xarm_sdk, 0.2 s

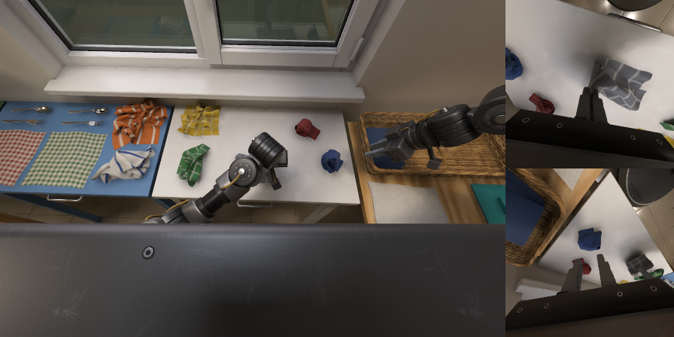R 445 -378 979, 24 33 -91, -80 60 0, 28. L 443 -65 886, 29 -14 -95, 2 99 -14, 3. Base. Head 0 64. Camera 112 -1 1539, 43 0 -90, 0 -100 0
right.set_servo_cartesian([445.2, -378.2, 978.9, 179.8, 23.9, -126.8])
right.set_gripper_position(214)
left.set_servo_cartesian([442.6, -65.3, 886.4, -171.6, 16.8, -179.0])
left.set_gripper_position(21)
base.move(0.0, 0.0, 0.0)
head.move(0.1, 64.2)

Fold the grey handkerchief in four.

right.set_servo_cartesian([445.1, -377.8, 979.2, 179.9, 23.9, -126.8])
left.set_servo_cartesian([442.9, -50.8, 908.8, -171.7, 17.2, -179.4])
left.set_gripper_position(29)
